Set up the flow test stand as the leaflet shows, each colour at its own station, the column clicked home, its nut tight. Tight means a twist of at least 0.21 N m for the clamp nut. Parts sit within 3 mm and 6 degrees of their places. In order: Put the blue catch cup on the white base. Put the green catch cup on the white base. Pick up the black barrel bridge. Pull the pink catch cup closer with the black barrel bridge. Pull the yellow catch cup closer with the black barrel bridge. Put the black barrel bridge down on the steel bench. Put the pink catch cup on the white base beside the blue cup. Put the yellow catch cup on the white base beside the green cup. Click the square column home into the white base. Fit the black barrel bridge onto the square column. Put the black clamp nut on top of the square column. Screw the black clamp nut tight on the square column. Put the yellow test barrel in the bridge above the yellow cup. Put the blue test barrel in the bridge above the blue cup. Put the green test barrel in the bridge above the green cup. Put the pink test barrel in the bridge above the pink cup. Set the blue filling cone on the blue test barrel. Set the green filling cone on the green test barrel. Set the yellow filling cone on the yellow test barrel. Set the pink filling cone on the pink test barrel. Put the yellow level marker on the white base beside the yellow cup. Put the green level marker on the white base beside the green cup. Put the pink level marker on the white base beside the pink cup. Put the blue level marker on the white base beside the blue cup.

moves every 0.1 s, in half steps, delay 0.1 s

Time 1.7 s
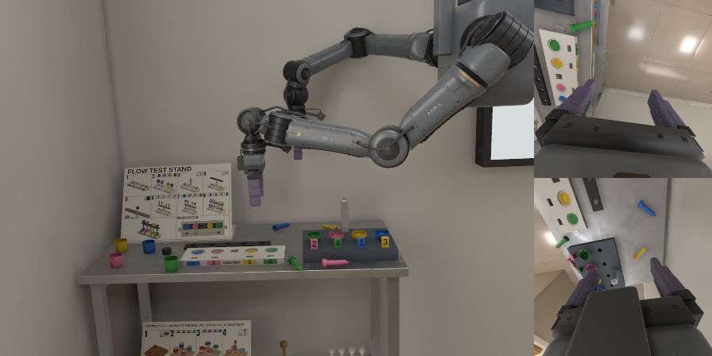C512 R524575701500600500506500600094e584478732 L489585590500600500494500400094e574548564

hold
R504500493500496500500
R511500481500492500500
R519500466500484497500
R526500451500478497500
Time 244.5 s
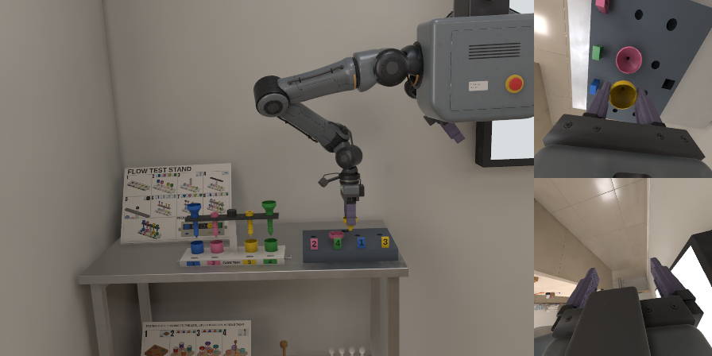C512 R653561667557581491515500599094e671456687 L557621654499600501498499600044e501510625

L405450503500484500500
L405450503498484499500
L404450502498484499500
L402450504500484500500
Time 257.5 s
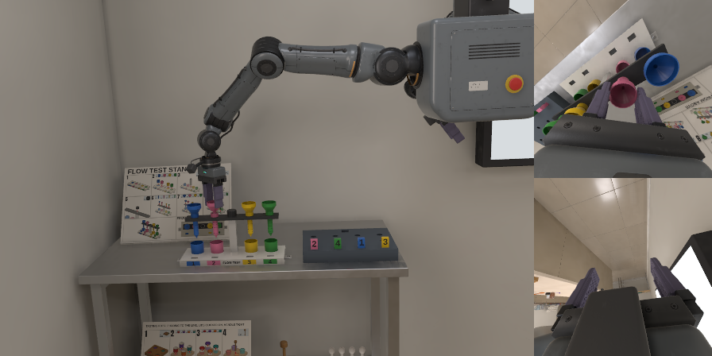C512 R653561667557581491515500599094e671456687 L450606659500600500433500575044e501490625

L500510500
hold
L500502500
L499500502502500501500
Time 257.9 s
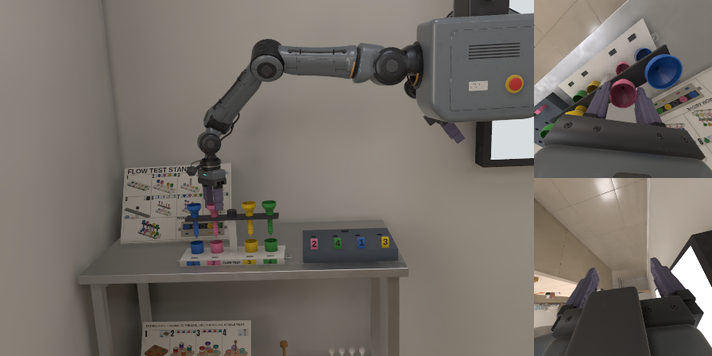C512 R653561667557581491515500599094e671456687 L450608658500600500433500574044e501491625

hold
hold
L501500498500500500518
hold
hold
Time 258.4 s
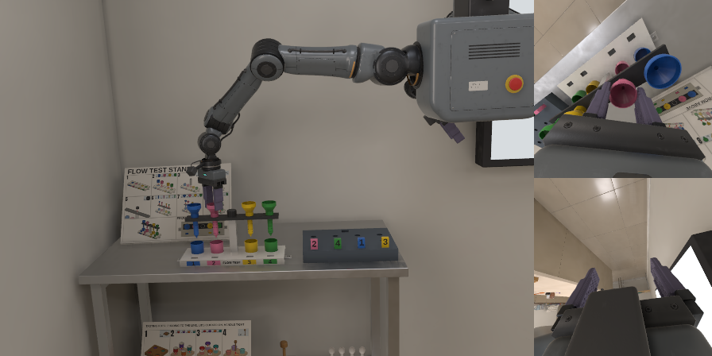C512 R653561667557581491515500599094e671456687 L450608659500600500433500574044e501491625

hold
hold
hold
hold
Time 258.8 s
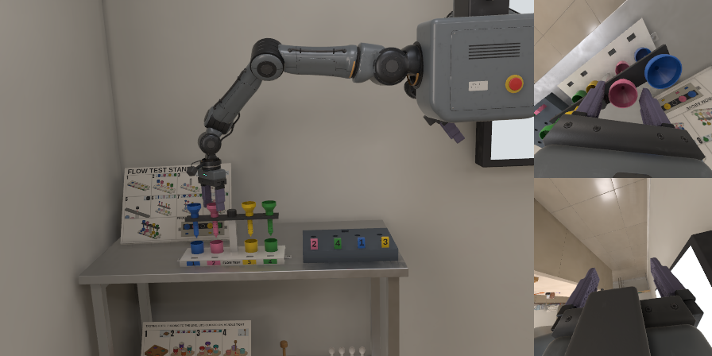C512 R653561667557581491515500599094e671456687 L450608659500600500433500575062e501491625

hold
L500492500
L502480501
L506464500
L515458497501498498488
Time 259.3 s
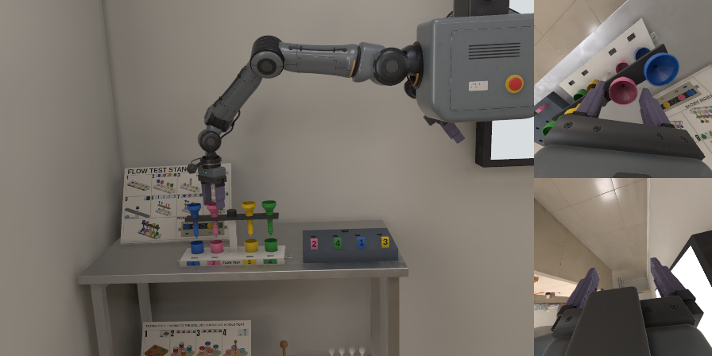C512 R653561667557581491515500599094e671456687 L451603659500600500433499575062e502486624

L539464494503492497500
L566478488505488494500
L589492482506486492500
L603500480508484491500
